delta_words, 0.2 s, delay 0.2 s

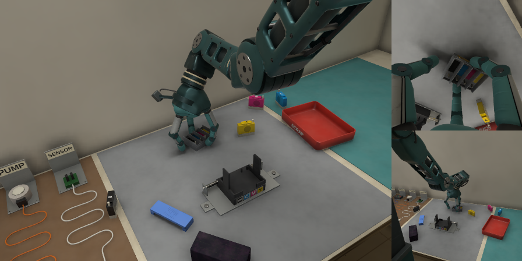R -41 520 678, 1 100 0, 74 -1 67, 61, tips 0 -45 153, 31 18 156, -31 18 156. Base. Camera 541, -4 59 81, 100 7 0

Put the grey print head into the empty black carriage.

R up 12 near 1 tipaway 0 close 15t500501499i479488494m521487494 B500500500
